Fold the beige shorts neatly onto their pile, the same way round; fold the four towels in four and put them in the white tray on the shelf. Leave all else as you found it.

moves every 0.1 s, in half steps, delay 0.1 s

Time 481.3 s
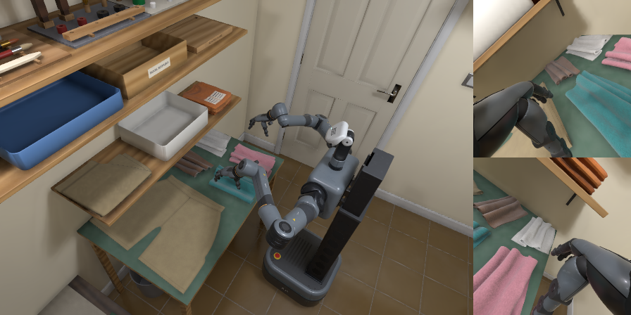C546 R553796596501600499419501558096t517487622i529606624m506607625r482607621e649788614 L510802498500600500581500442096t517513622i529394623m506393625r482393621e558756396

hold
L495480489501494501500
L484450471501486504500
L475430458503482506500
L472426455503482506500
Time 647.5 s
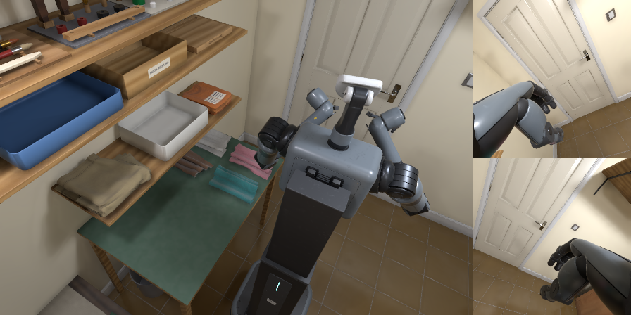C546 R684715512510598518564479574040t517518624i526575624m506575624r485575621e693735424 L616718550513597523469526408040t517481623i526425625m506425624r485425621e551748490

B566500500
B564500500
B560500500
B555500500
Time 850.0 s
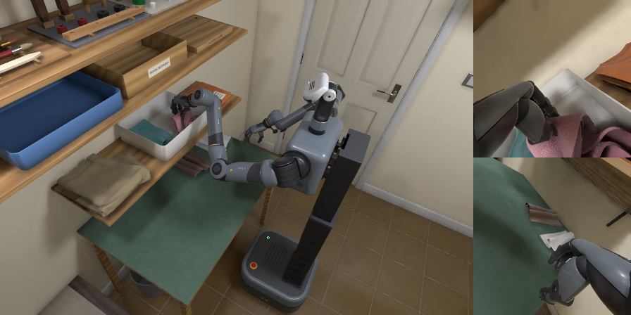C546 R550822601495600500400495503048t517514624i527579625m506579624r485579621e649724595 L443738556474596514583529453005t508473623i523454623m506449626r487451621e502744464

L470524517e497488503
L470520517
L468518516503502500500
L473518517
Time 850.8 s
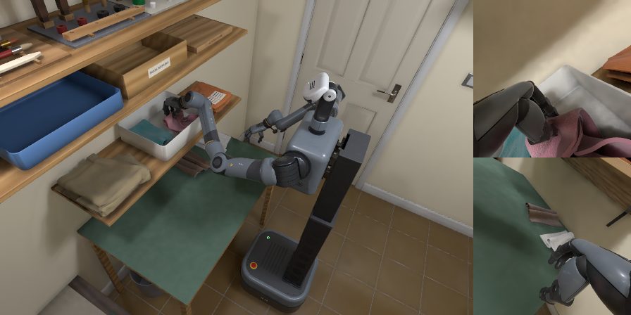C546 R550822601495600500400495503048t517514624i527579625m506579624r485579621e649724595 L430746563474595515583530453005t508473623i523454623m506449626r487451621e502739469

L468514519501500504500
L468514516503500506500
L468512519504500504500
L470512517503500503500
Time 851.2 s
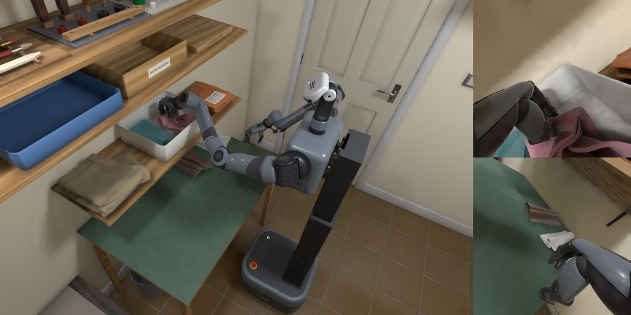C546 R550822601495600500400495503048t517514624i527579625m506579624r485579621e649724595 L423749567472595516582532453005t508473623i523454623m506449626r487451621e503734474

L481508509
hold
L500500500501500501500
L499500499
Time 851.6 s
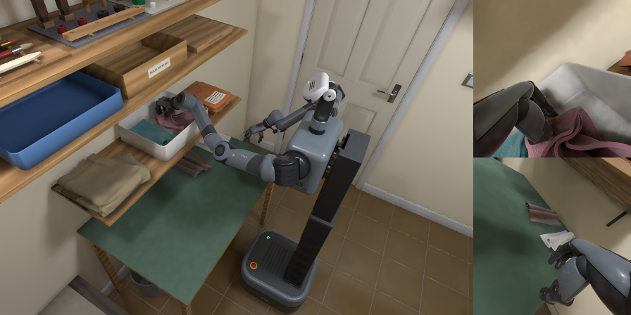C546 R550822601495600500400495503048t517514624i527579625m506579624r485579621e649724595 L419751570471594517582533453005t508473623i523454623m506449626r487451621e504731477

hold
hold
L494502503500498503500
L491502505501498504500
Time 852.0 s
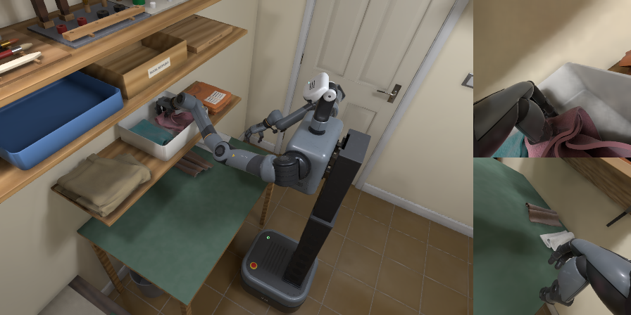C546 R550822601495600500400495503048t517514624i527579625m506579624r485579621e649724595 L419751570471594517582534453005t508473623i523454623m506449626r487451621e504731477

L490504507501500504500
L489504505501500504500
L493504504503500503500
hold
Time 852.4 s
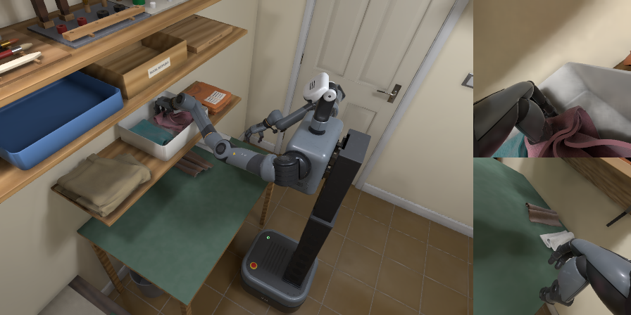C546 R550822601495600500400495503048t517514624i527579625m506579624r485579621e649724595 L417751571468593518581537454005t508473623i523454623m506449626r487451621e504730479

hold
L499500499
Lt512464487i499517491m500514492
Lt511473492i499508496m500506495r500496500
Lt509490499i501490501m500491498r499490500
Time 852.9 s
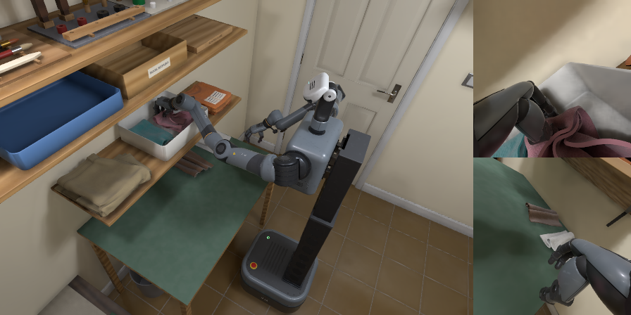C546 R550822601495600500400495503048t517514624i527579625m506579624r485579621e649724595 L417751571467593519581538454005t508473623i523454623m506449626r487451622e504730479

Lt509504501i502480502m500483499r498481500
Lt509507501i502478500m500486499r499484499
Lt507509501i502481499m500486499
Lt504507500i501490499m500493499r499494499
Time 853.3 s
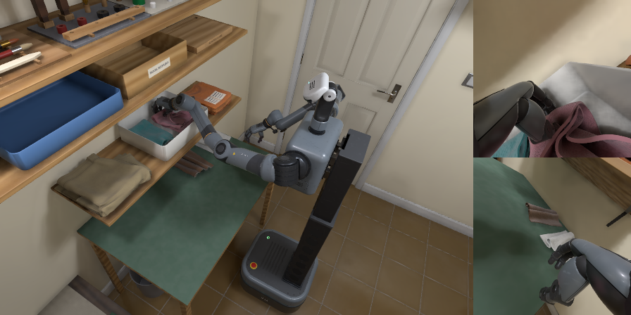C546 R550822601495600500400495503048t517514624i527579625m506579624r485579621e649724595 L416752571467593519581538454022t515474623i525436625m506434625r486434621e504730479

Li500498500m500497500r500497500
Lt501504500m500501500
hold
Li500501500
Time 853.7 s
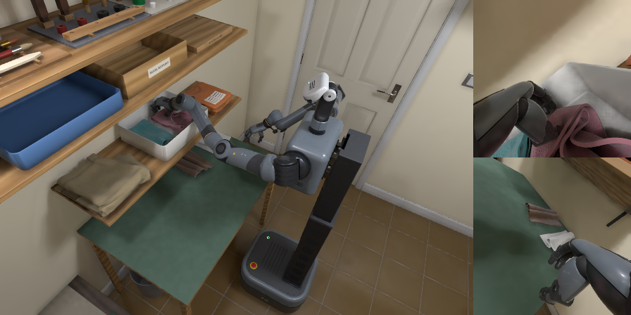C546 R550822601495600500400495503048t517514624i527579625m506579624r485579621e649724595 L416752571467593519581538454034t519478623i526428625m506428625r485429621e504730479

Lt499502501
hold
hold
Lt499502500
L500502500
Lt498501500
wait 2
L501476499
L503454497500498503500
